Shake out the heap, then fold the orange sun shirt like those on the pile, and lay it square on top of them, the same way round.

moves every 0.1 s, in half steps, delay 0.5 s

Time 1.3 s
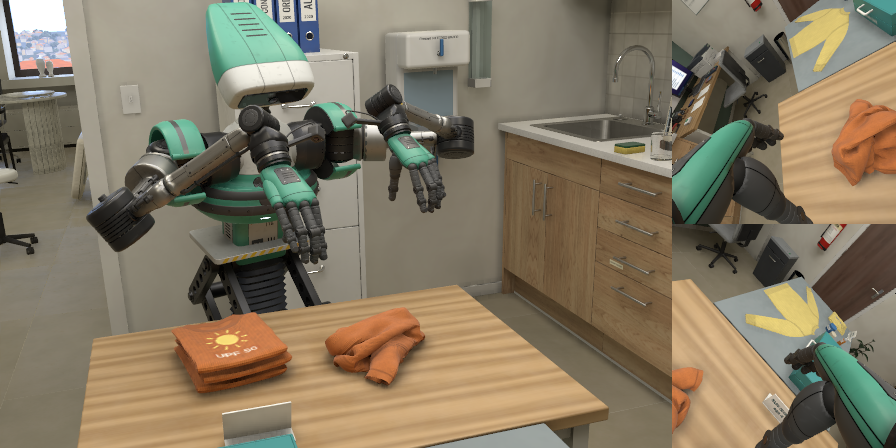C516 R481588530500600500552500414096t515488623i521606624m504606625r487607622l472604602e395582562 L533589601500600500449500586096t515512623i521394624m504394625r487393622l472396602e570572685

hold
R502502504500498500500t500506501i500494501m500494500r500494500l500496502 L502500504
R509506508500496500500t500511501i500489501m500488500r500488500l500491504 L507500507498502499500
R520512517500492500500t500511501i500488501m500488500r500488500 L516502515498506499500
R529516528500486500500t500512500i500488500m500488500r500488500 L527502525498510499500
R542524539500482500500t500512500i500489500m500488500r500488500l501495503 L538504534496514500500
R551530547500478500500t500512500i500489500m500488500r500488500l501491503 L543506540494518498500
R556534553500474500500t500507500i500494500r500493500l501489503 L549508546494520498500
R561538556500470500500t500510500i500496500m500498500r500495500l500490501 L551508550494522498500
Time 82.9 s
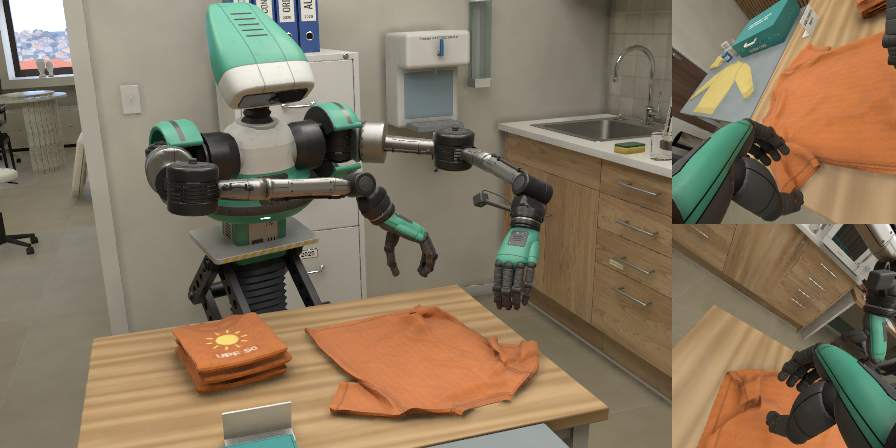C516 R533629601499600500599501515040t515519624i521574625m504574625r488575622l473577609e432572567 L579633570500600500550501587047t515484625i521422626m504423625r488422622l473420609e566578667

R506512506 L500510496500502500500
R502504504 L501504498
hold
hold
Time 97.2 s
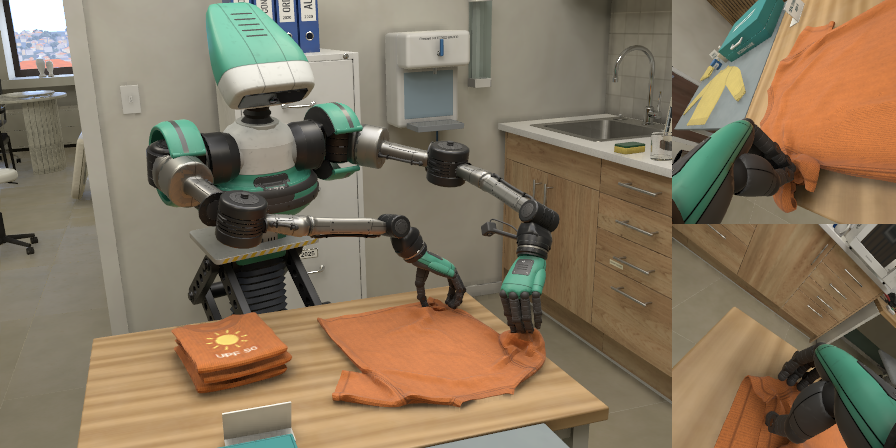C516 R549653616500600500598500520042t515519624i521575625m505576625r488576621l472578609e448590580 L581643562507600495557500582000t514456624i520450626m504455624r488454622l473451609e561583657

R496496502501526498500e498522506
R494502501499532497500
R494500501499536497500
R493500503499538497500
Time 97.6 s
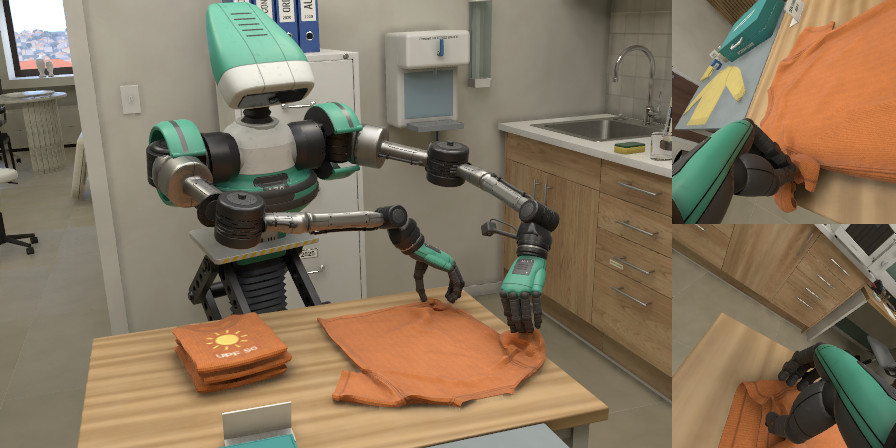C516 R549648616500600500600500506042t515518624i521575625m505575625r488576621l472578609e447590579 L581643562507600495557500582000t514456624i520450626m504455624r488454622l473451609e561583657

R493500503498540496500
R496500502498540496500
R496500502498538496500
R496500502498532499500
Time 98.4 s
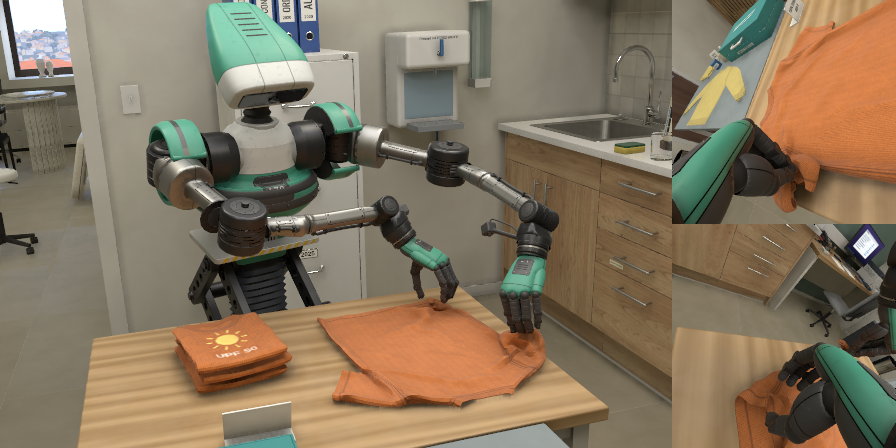C516 R547648616504600499591496459042t515518624i521575625m505575625r488576621l472578609e449595583 L581643562507600495557500582000t514456624i520450626m504455624r488454622l473451609e561583657

R501518503500510500500
R500520500500508500500
R499520502499508502500
R500516500
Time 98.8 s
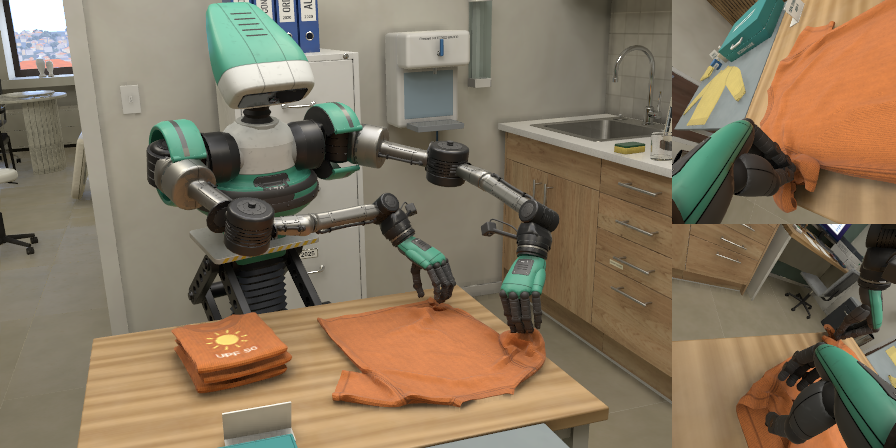C516 R547648616505600497583495444042t515518624i521575625m505575625r488576621l472578609e451596585 L581643562507600495557500582000t514456624i520450626m504455624r488454622l473451609e561583657

R500512500500504500500
hold
hold
Rt500501500m499500500
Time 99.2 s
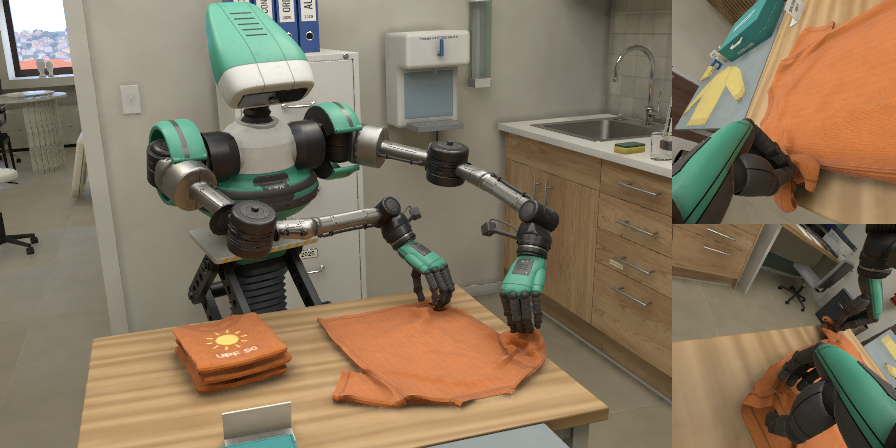C516 R546652617504600497579495439042t515518624i521575625m505575625r488576621l472578609e452598587 L581643562507600495557500582000t514456624i520450626m504455624r488454622l473451609e561583657

hold
hold
hold
R501502498502500504500t500502500i500499500m500499500r500499500l500498500
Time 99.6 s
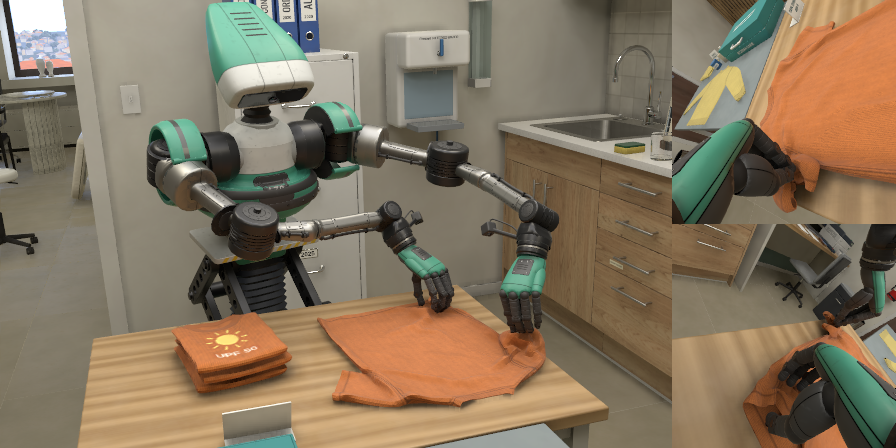C516 R547653617504600497577495437042t515518624i521575625m504575625r488576621l472578609e452599588 L581643562507600495557500582000t514456624i520450626m504455624r488454622l473451609e561583657

R504502498506500506500t500505500i500496500m500495500r500495500l500495500
R506502494504500505500
R506500494t500505500i500496500m500495500r500495500l500495500
R505502496t500504500i500496500m500496500r500495500l500495500
R505502496t500504500i500496500m500496500l500495500
R505500496t500504500i500496500m500496500r500495500l500495500
R505500496t500504500i500496500m500496501r500496500l500495500
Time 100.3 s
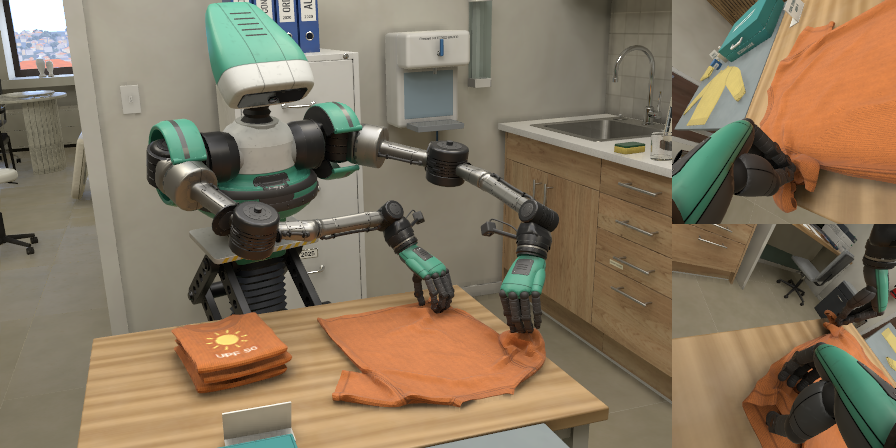C516 R547654616501600499577499437036t515521624i521573625m504573625r488573621l472574609e453598589 L581643562507600495557500582000t514456624i520450626m504455624r488454622l473451609e561583657

R505500496t500505500i500496501m500496501r500495500l501495500
R505500496t500505500i500496501m500496501r500495500l501494500
R506502494t500505500i500495500m500495500r500495500l500495500
R506502494t500505500i500494500m500495500r500495500l500495500
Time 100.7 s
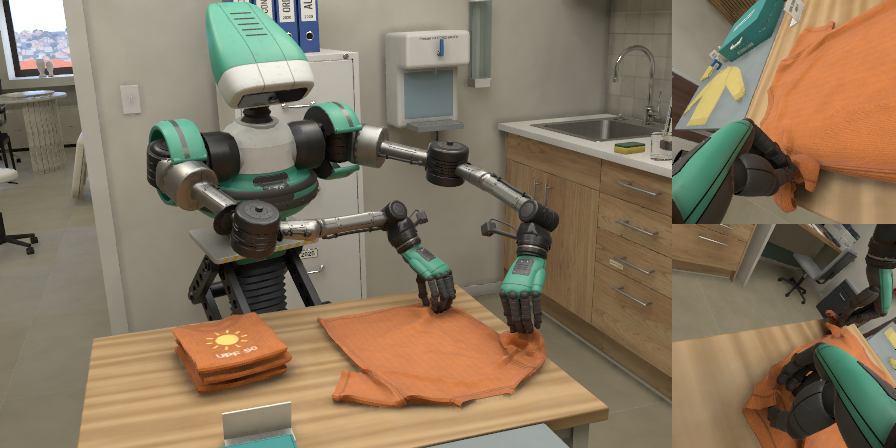C516 R548654615501600499578499437026t515525624i521567625m504567625r488567621l472568609e454598589 L581643562507600495557500582000t514456624i520450626m504455624r488454622l473451609e561583657

R505502496t500505500i500494500m500495500r500495500l500495500
R505502496t500505500i500495500m500496500r500495500l500495500
Rt500506500i500494500m500495500r500495500l500495500
Rt500506499i500494499m500495500r500495500l500495500
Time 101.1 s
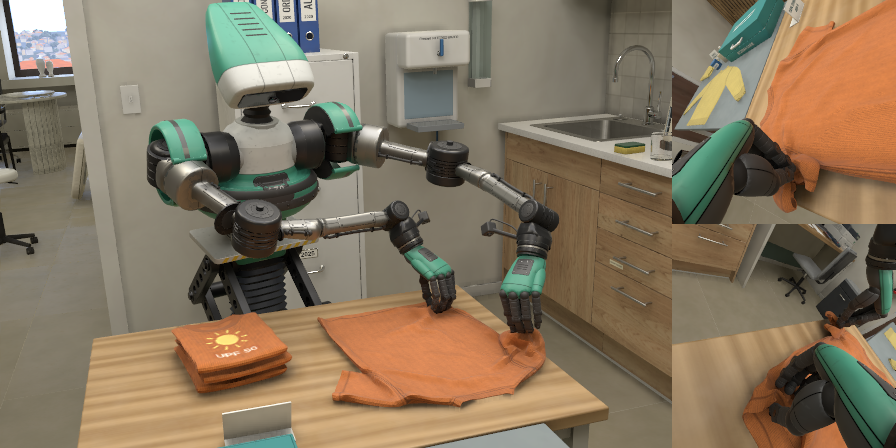C516 R549653614501600499578499437016t515531625i521562626m504561625r488561621l473562609e454598589 L581643562507600495557500582000t514456624i520450626m504455624r488454622l473451609e561583657

Rt500507499i500493499m500496500r500495500l500494500
Rt500508499i500493498m500495500r500495500
Rt500503499m500495500r500495500
Rt500505499i500497499m500496500r500497500
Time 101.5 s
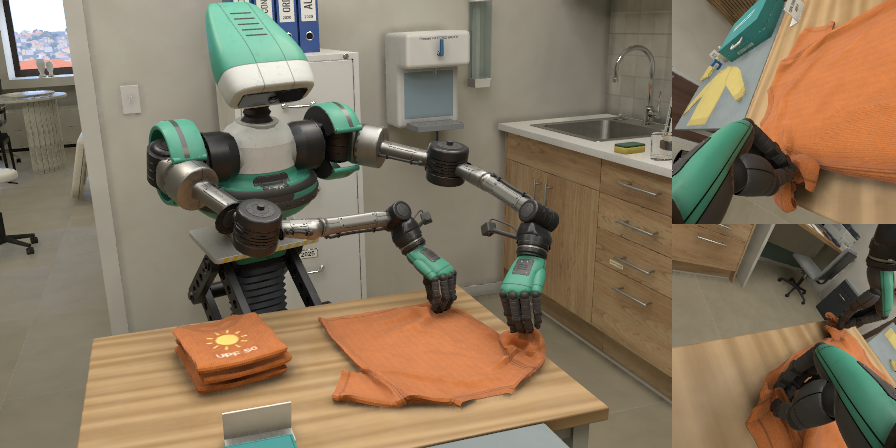C516 R551654613501600499578499437005t515535625i521555626m504555625r488555622l472556609e455597590 L581643562507600495557500582000t514456624i520450626m504455624r488454622l473451609e561583657

Rt502518494i499490497m501496498
Rt503531488i498484494m501494496
Rt505539481i498478490m501491494
hold
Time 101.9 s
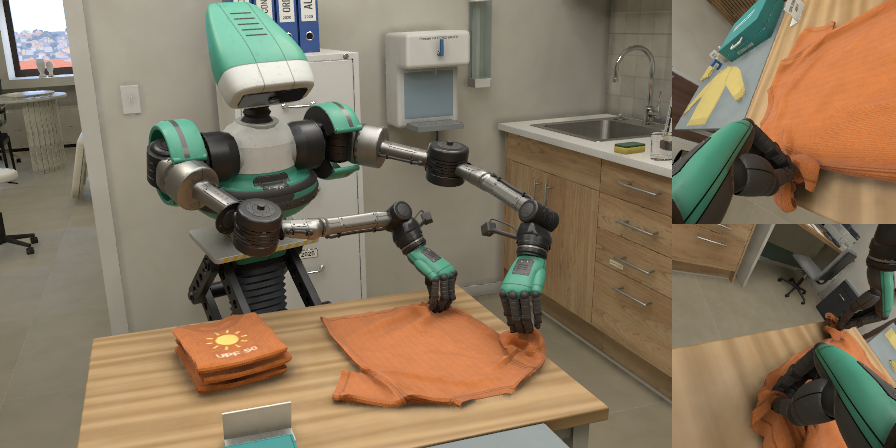C516 R551653613501600499578499437000t515537626i521552626m504552626r487549622l472549609e455597590 L581643562507600495557500582000t514456624i520450626m504455624r488454622l473451609e561583657

hold
R498500499t505537481
R500496500500498500500
R499490502502496501500
R500484504502496501500
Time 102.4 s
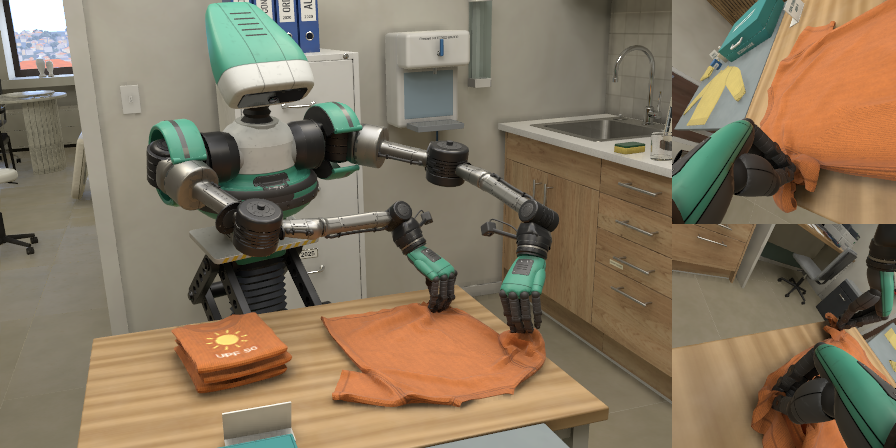C516 R551654614501600499578499437000t514539625i521553626m503550625r487547622l472549609e455597590 L581643562507600495557500582000t514456624i520450626m504455624r488454622l473451609e561583657

R500480507500496500500
R500480507500494500500
R499480509500492500500
R499478509500492500500
R501478510500490500500
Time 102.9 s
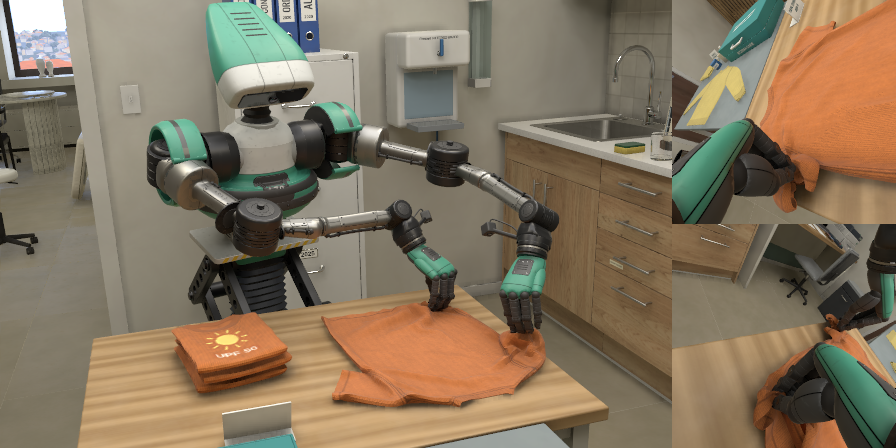C516 R550652614500600500579500438000t514539625i521553626m503550625r487547622l472549609e454597589 L581643562507600495557500582000t514456624i520450626m504455624r488454622l473451609e561583657

R501478513502486501500
R501478517502482501500
R501476520500478500500e499496494
R502476523500474500500
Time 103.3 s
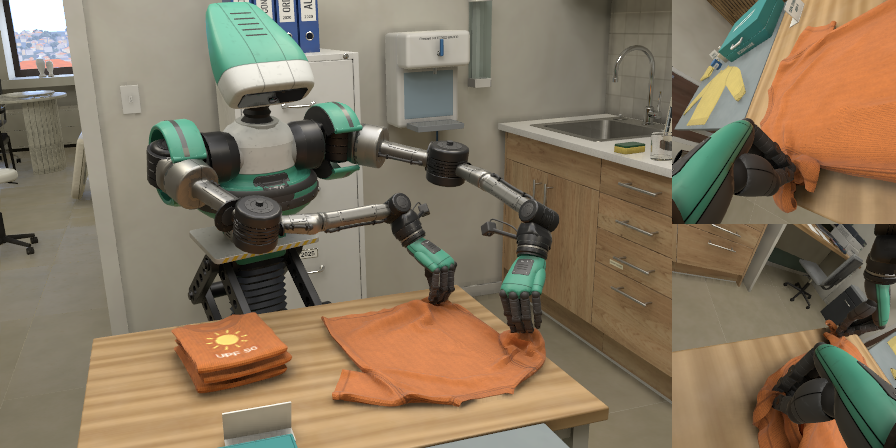C516 R550649615500600500581500442000t514539625i521553626m503550625r487547622l472549609e454595588 L581643562507600495557500582000t514456624i520450626m504455624r488454622l473451609e561583657

R501476524500470500500
R501476524500470500500
R502478523500472500500
R501480520501474498500
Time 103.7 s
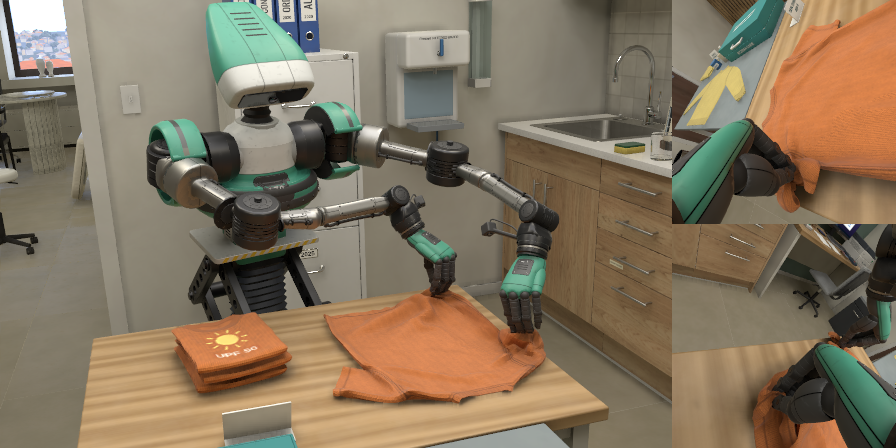C516 R551643619500600500588500453000t514539625i521553626m503550625r487547622l472549609e454593587 L581643562507600495557500582000t514456624i520450626m504455624r488454622l473451609e561583657

R501482517501478498500
R501488513500484500500
R501492510500490500500
R500496507502494501500
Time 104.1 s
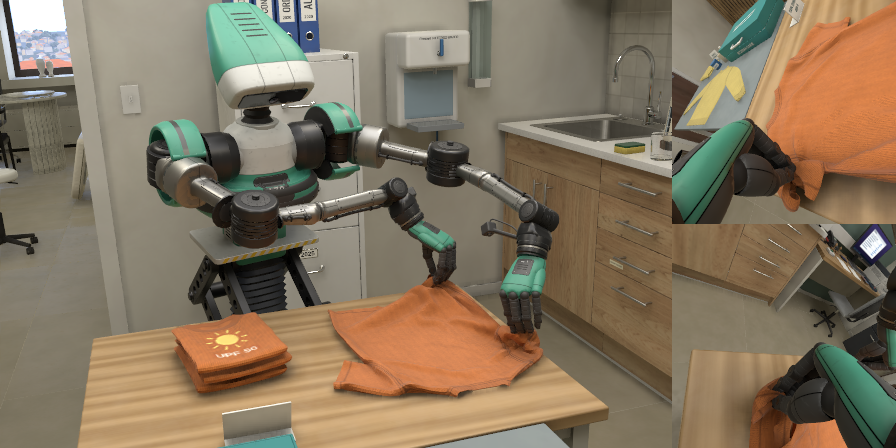C516 R551639623500600500596500471000t514539625i521553626m503550625r487547622l472549609e454591586 L581643562507600495557500582000t514456624i520450626m504455624r488454622l473451609e561583657

hold
hold
hold
hold
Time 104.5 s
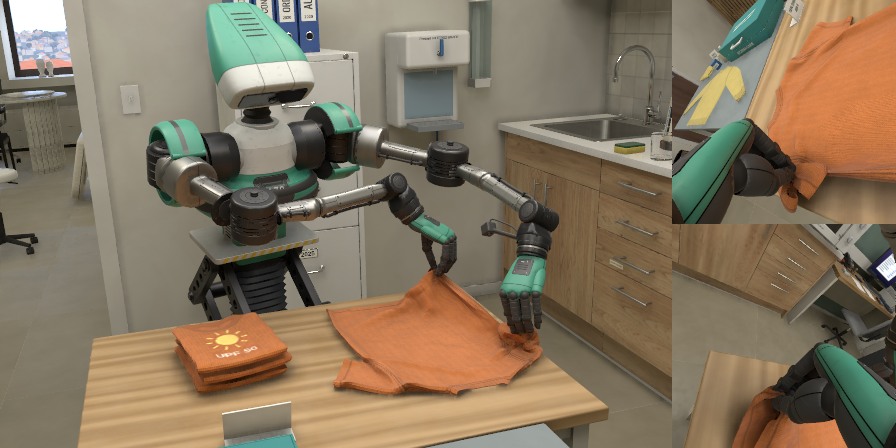C516 R551636626500600500599500483000t514539625i521553626m503550625r487547622l472549609e454590585 L581643562507600495557500582000t514456624i520450626m504455625r488454622l473451609e561583657

hold
L497496501498500499500
R497500501 L493492503498502496500
R496502502 L491484506496504495500
R494504506 L488480507494508494500
R493506507498502499500 L483476508493510493500e515482529
R493506507 L479474510492510490500
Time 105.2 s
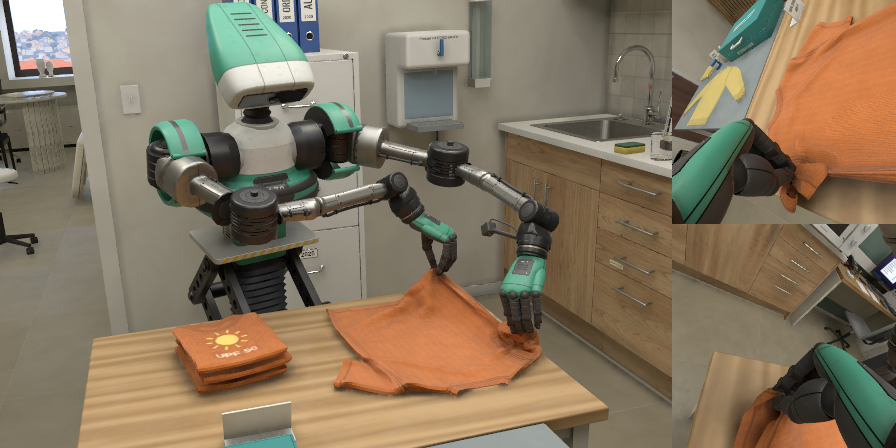C516 R551636627500600500599500484000t514539625i521553626m503550625r487547622l472549609e454590585 L581643562507600495557500582000t514456624i520450626m504455625r488454622l473451609e561583658

R491506506500502500500 L476470511492510490500
R490506508 L475470510491512492500
R490508508500502500500 L475474510491514492500
R491508506500502500500 L475478510493514493500
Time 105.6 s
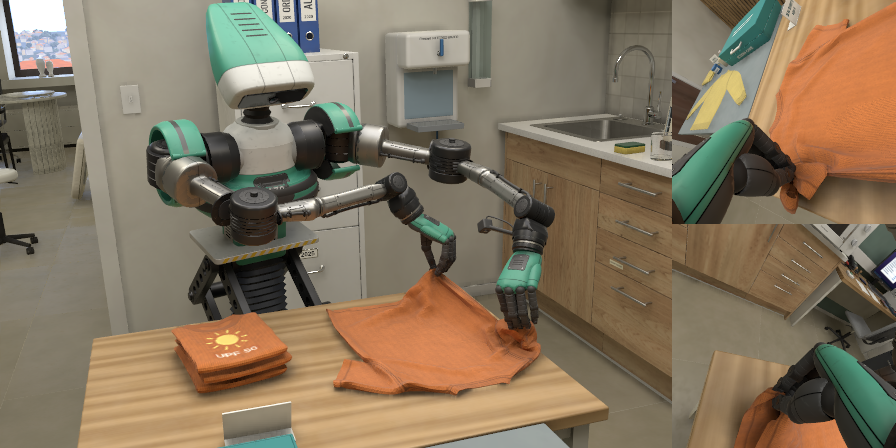C516 R551637627500600500599500484000t514539625i521553626m503550625r487547622l472549609e454590585 L580640563510599492560500580000t514456624i520450626m504455625r488454622l473451609e563582661

R491506503500502500500 L477484506496512495500
R491506503500502500500 L476488504498512496500
R489506502500504500500 L475494503499512497500
R487506501500504500500 L474498500500512500500
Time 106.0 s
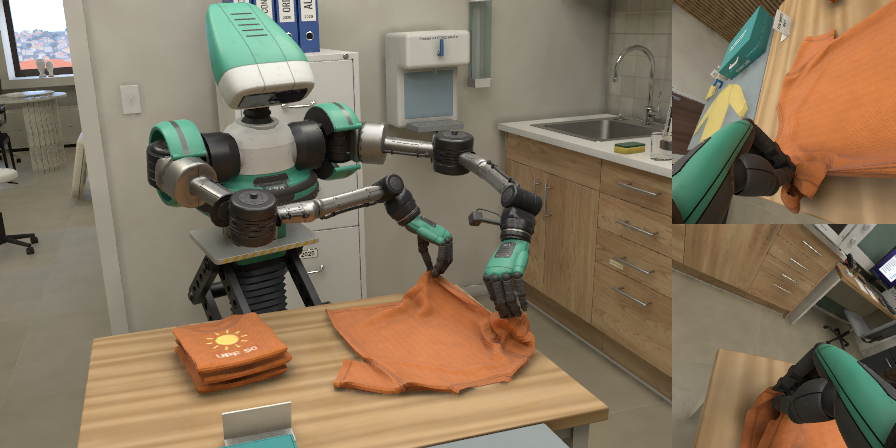C516 R549638629500600500599500483000t514539625i521553626m503550625r487547622l472549609e453591585 L575634565516597484567501575000t514456624i520450626m504455624r488454622l473451609e567578669

R486506500500504500500 L472502499502512501500
R484506499500506500500 L467506495502512501500
R482504498500506500500 L464508493502512501500
R482504495500506500500 L465508492502512501500
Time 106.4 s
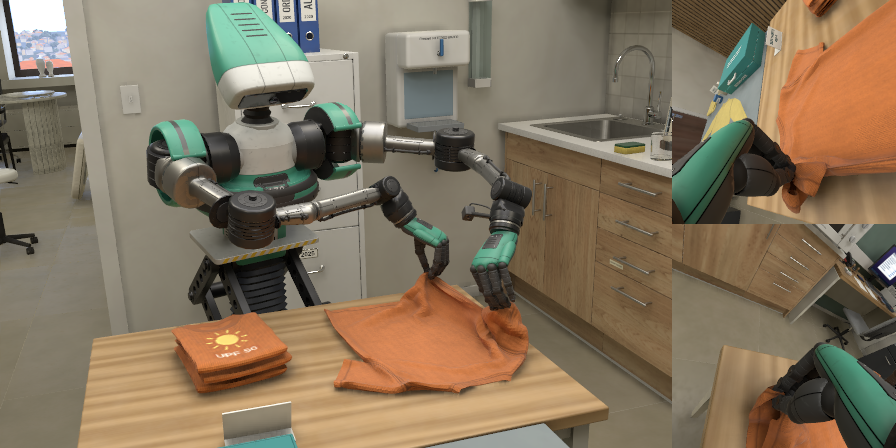C516 R547640629500600500598500482000t514539625i521553626m503550625r487547622l472549609e452592584 L571632566519596480572500569000t514456624i520450626m504455624r488454622l473451609e567577671

R480506494499508502500e487512494 L465510492503512502500
R480508494499508502500 L467510493502512504500
R482508495500506500500 L468510494501512503500
R484508495500506500500 L471510493502512501500
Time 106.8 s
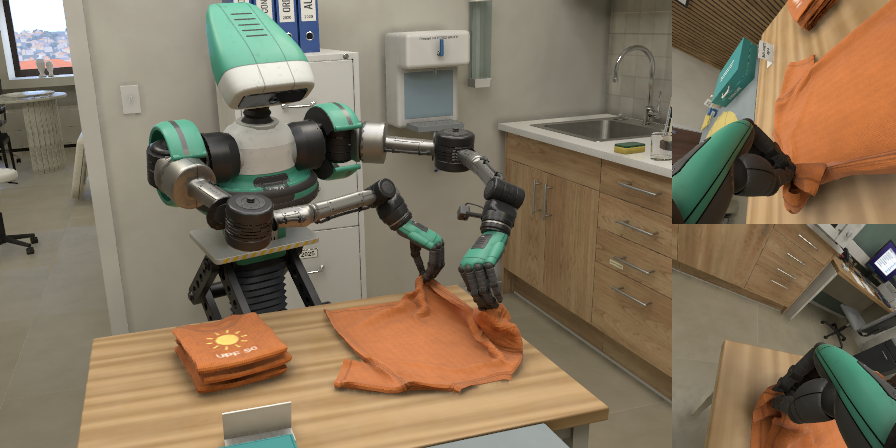C516 R545641629500600500598500478000t514539625i521553626m503550625r487547622l472549609e451593583 L565632565517596479578500563000t514456624i520450626m504455624r488454622l473451609e567578670

R485510497 L472514492503510502500e491502480
R485510497500504500500 L474518493503510502500e491502477
R484512495500506500500 L474524493505510503500
R484516495500506500500 L476528494507510504500
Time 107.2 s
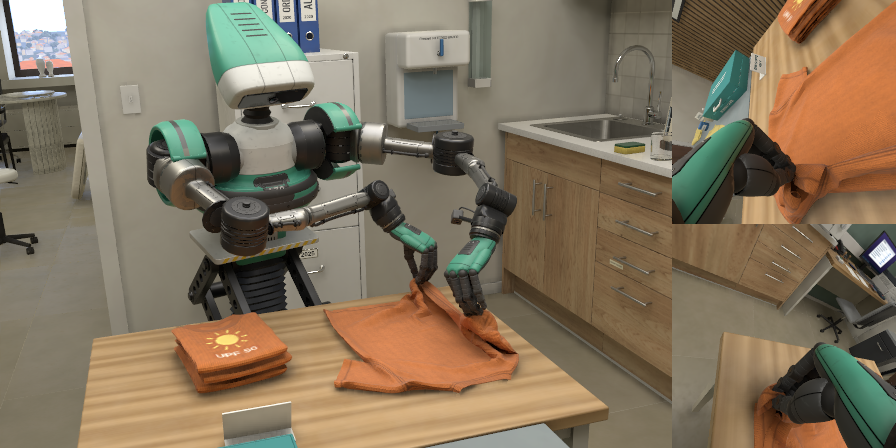C516 R540642628500600500596500473000t514539625i521553626m503550625r487547622l472549609e448595582 L557634564514597479584500555000t514456624i520450626m504455624r488454622l473451609e565579666

R486516496502504501500 L474530493507510504500
R486516496500504500500 L477530492506510502500
R488514497500504500500 L480528494506508502500
R489514498500504500500 L484524495505506503500
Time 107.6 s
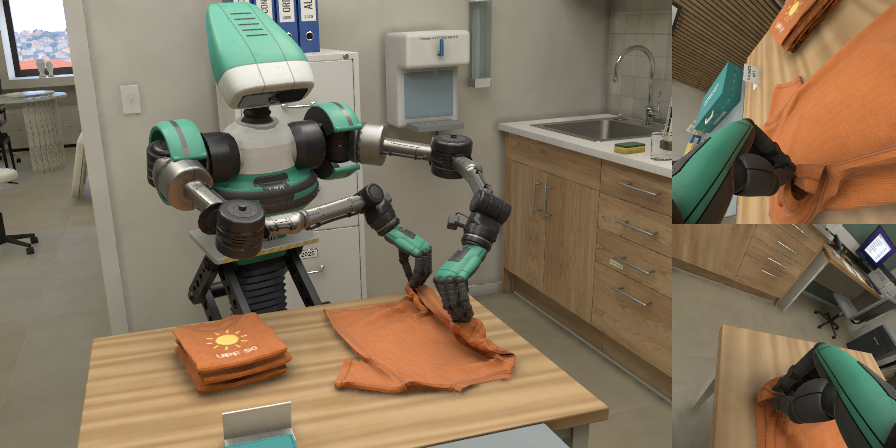C516 R537645627500600500595500469000t514539625i521553626m503550625r487547622l472549609e446596581 L551637562511597480588500548000t514456624i520450626m504455624r488454622l473451609e563580662

R492508497 L486518496505504503500
R494506498500502500500 L492512497503504502500
R498502499 L496504500
hold
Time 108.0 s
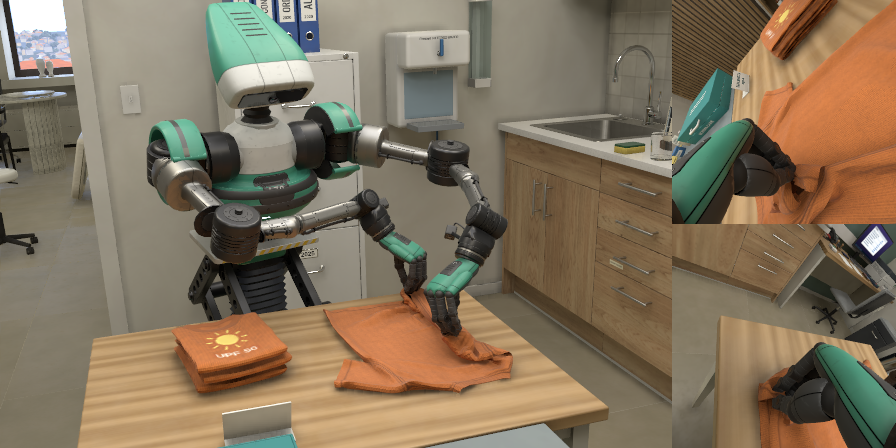C516 R534648626500600500594500466000t514539625i521553626m503550625r487547622l472549609e444597580 L546644560508598484591500542000t514456624i520450626m504456624r488454622l473451609e560584656

hold
hold
L498498496502502497500
L494494494504502493500
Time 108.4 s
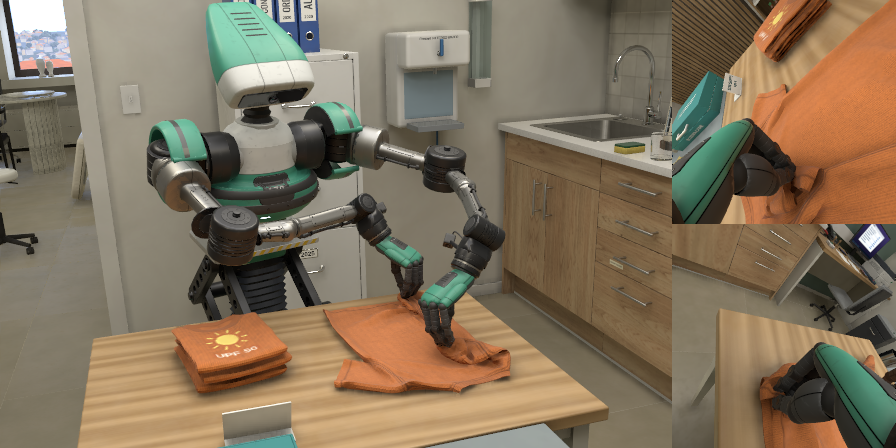C516 R533650626500600500593500464000t514539625i521553626m503550625r487547622l472549609e443598579 L544647560505599487592500539000t514456624i520450626m504456624r488454622l473451609e558585654

L491492492506504487500
L489490491508506484500
L486488489509508482500
L484488487510510480500
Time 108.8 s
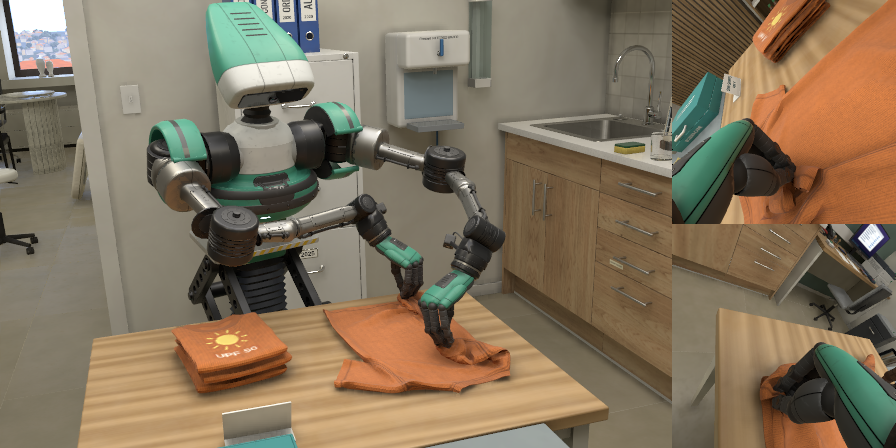C516 R533650626500600500593500464000t514539625i521553626m503550625r487547622l472549609e443598579 L544647560505599487592500539000t514456624i520450626m504456624r488454622l473451609e558585653

L483490489511510479500
L483492489510508478500e477474466
L485498490509508479500
L484502492509508479500
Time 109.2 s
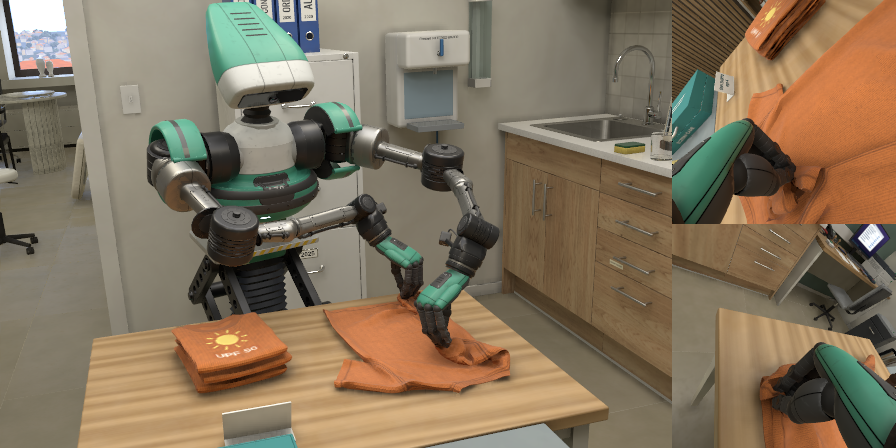C516 R533650626500600500593500464000t514539625i521553626m503550625r487547622l472549609e443598579 L542646558514599492593490536000t514456624i520450626m504456624r488454622l473451609e556582648

L481504492509508479500
L481504492510508478500
L483506494507508478500
L484506495506508480500
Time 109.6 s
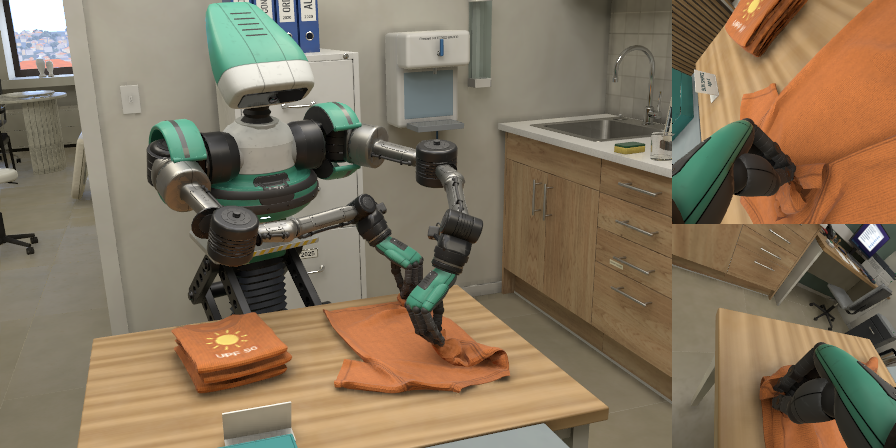C516 R533650626500600500593500464000t514539625i521553626m503550625r487547622l472549609e443598579 L540644556528596497592474529000t514456624i520450626m504456624r488454622l473451609e551578642

L488506497504506486500
L492504497504504491500
hold
hold
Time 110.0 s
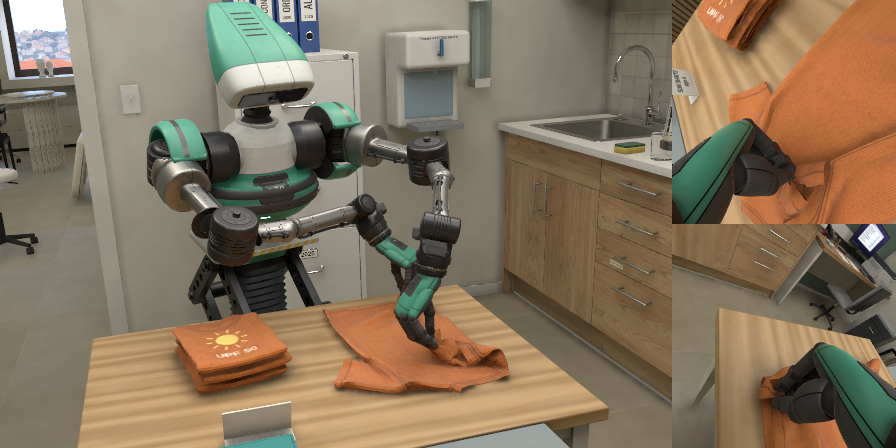C516 R533650626500600500593500464000t514539625i521553626m503550625r487547622l472549609e443598579 L537645555542591502589459521000t514456624i520450626m504456624r488454622l473451609e545576636

hold
hold
hold
hold
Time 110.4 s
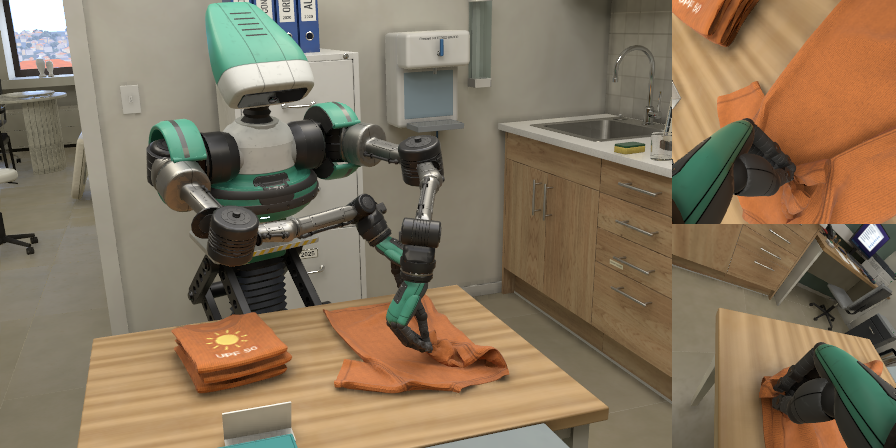C516 R533650626500600500593500464000t514539625i521553626m503550625r487547622l472549609e443598579 L535646554550586503585450517000t514456624i520450626m504456624r488454622l473451609e542576634

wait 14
R499500502t505536482 L497500501t505469483i499519491r500499500l500499500
R496500502t503525488i499487494m501498497r499506501l499506501 L496500500499500502500t504480490i500508497m500498499r499493500l499494501
R493500503t501501497i500506500m501511500r499516501l498514501 L492500497500500504500t501505499i501492501m499484502r498480502l498485501
R492498502t501484499i501516499m500520501r500523500l500521500 L492500497498498506500t501520501i500483500m500474504r500480500l499478501
R491498503t501480500i501517500m501516500r500519500l501518499 L491502496498498506500t501523502i500484500m500480502l500485500
R490498505t500481501i500515499m501513500r501510499 L491502496497498508500t500519501i500486499m501488499r501493498l501494499
R488498504t500492501i500506500m501505500r501504499l501506499 L489500498499498509500m501494499r500494499l501495499
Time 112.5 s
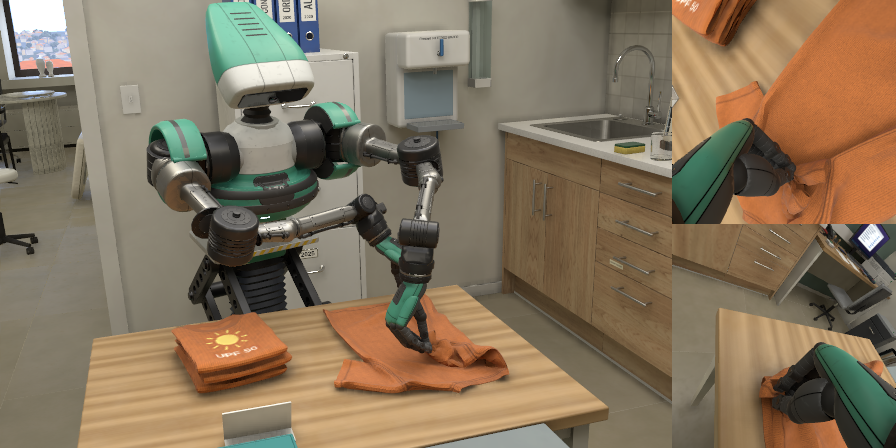C516 R533650626500600500593500464000t514540625i521553626m503551625r487548622l472550610e443598579 L535646554550587502585450517000t514455624i521448626m504455624r488452622l473450610e542576634

R489498502t500498500i500501499 L491500499498498511500l501495499
R491496503t500501500r500501500 L492500497498496511500m500498500
R492496505 L495498497498496511500
R492492505 L498494499499494513500
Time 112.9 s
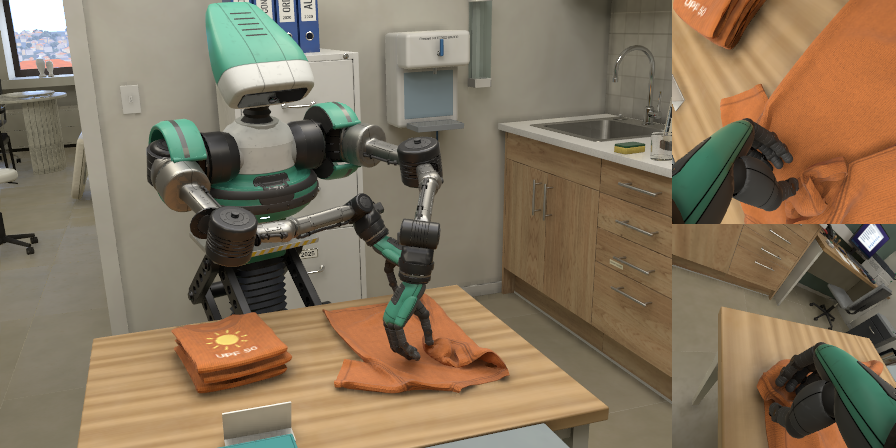C516 R531650627500600500593500464031t515523624i521570626m504569625r487571622l472571609e443598579 L533647553546589502587455518027t515474625i521431626m504433626r488432622l472431610e542577634

R493486503 L500488500498492518500
R495478504 L503478499499488521500
R496472502 L501468498498486522500e516492513
R496468502 L503466499497484519500
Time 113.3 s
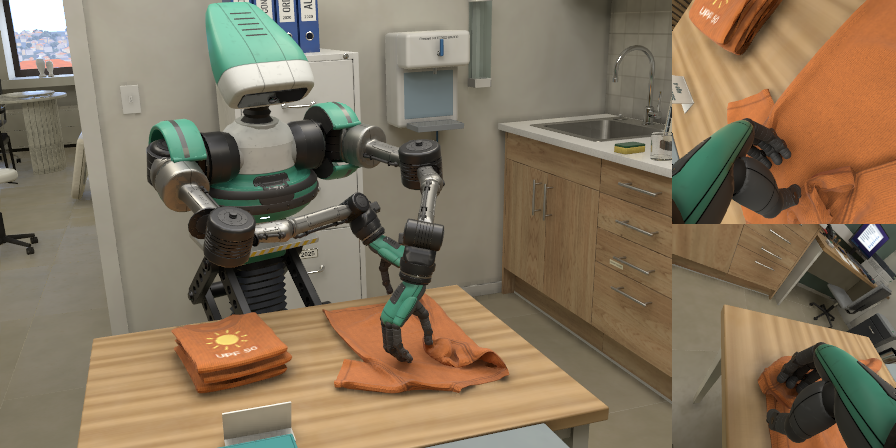C516 R529649627500600500593500464035t515522624i521571625m504572625r488572622l472574609e442598578 L531647553539592502590461521034t515478624i521429625m504429625r487428621l473426609e543578634

R496466500 L503464502497482519500
R491462492 L503464507496482517500
R488458482 L507462512496482514500
R481454471500498500500e475484479 L510456521496482514500
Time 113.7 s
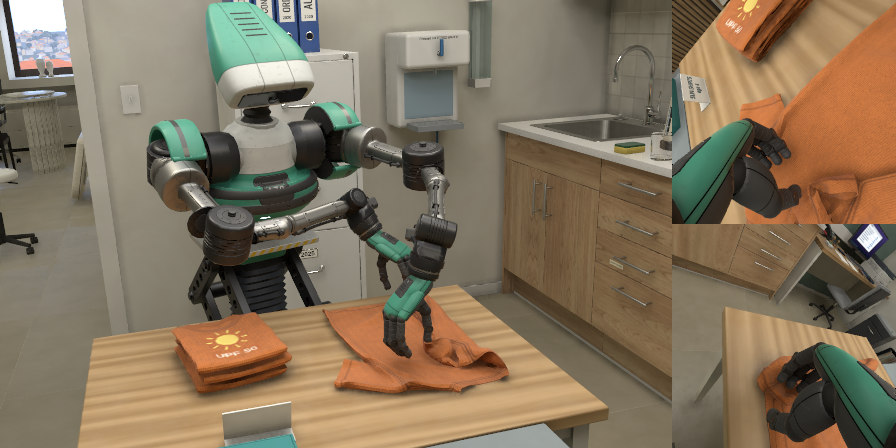C516 R528645628500600500593500464034t515522624i521571625m504572625r488572622l472574609e442597578 L530643552526597503593474528034t515478624i521428625m504429625r487428621l473426609e545578636

R476448460e467482474 L516452530497480512500
R471446453499498502500e459476468 L519452536497480512500
R470446450499496502500e456474469 L518454538497482512500
R471450453 L517456537498484511500
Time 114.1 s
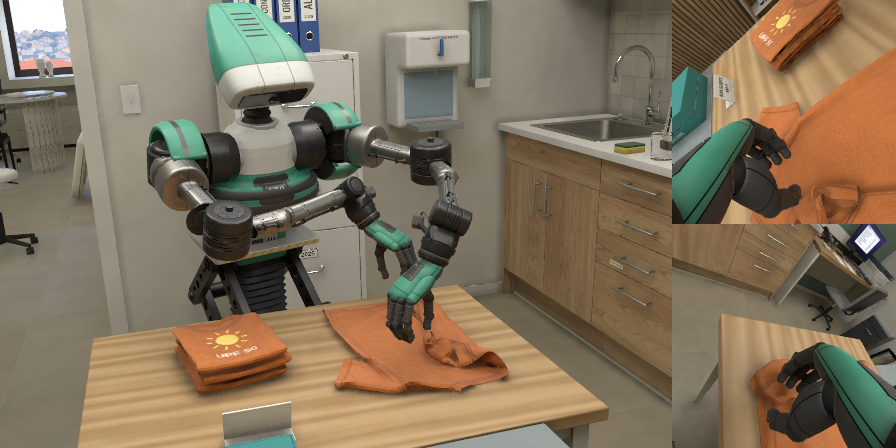C516 R527639627500600500593500464034t515522624i521571625m504572625r488572622l472574609e442594576 L531637553515599503591485538034t515478624i521428625m504429625r487428621l473426609e549577640

R473456457500498500500 L516462534497486508500
R480468465 L511472526498490506500
R486478477500498500500 L509482520500494504500
R493490488 L503490509501496503500
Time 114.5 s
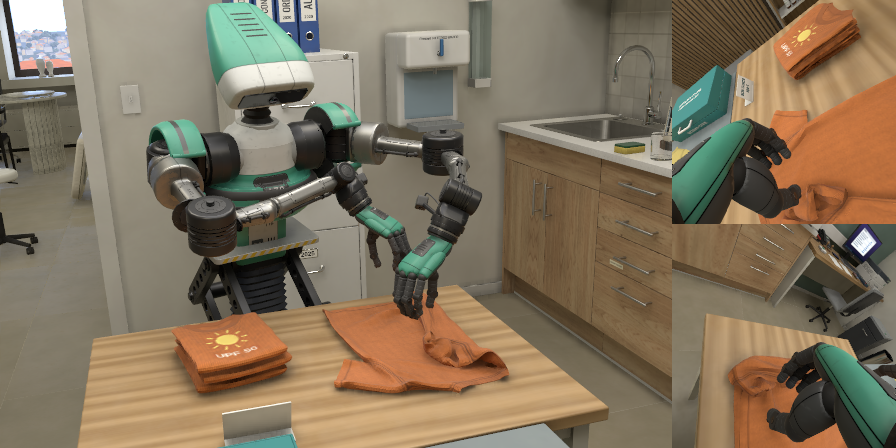C516 R521627617500600500594500466034t515522624i521571625m504572625r488572622l472574609e433589570 L534626560505600501585495552034t515478624i521428625m504429625r487428621l473426609e559574652

R498496496
L500500500
hold
R498500499t500497500i500504500m500503500r500503500l500503500 Lt500503500i500497500m500497500r500498500l500497500
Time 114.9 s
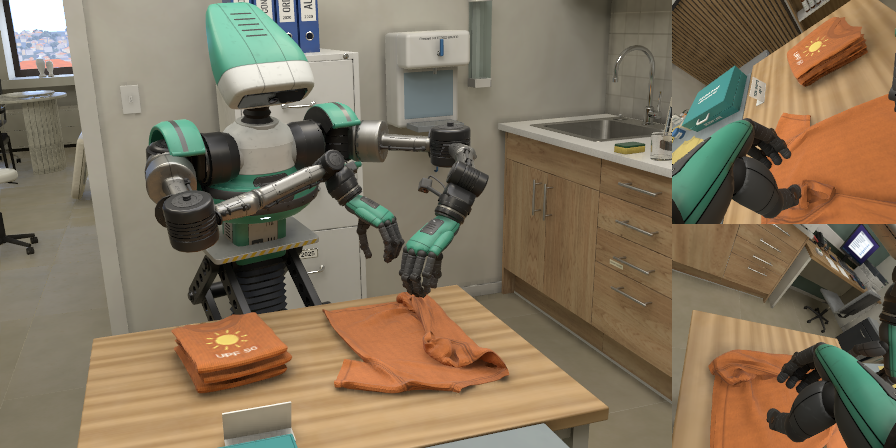C516 R517621611500600500594500467034t515522624i521571625m504572625r487572622l472574609e427586566 L536621566501600500582500558034t515478624i521428625m504429625r487428621l473426609e563572659

R493498496t500494500i500506500m500506500r500506500l500506500 L500500500500498500500
R486496489 L503502499500494500500i500498500l500498500
R474492478 L505502496500490500500
R461490468 L506502494500486500500
R449488457 L506504494500480500500e503490509
